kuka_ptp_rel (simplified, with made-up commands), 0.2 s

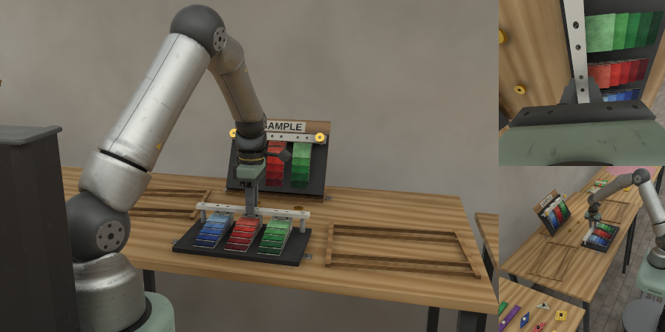R joints 29 34 21 101 -16 47 -92, 549 -124 68, 0 0 -100, -100 -1 0, 24. Torso joints 512. Base. Camera -618 -448 533, 92 26 -28, 27 -96 -1

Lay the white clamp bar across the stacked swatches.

PTP_REL {A1 -0.19, A2 0.74, A3 -0.28, A4 0.21, A5 -0.34, A6 -0.92, A7 0.24}
GRIP(17.1)
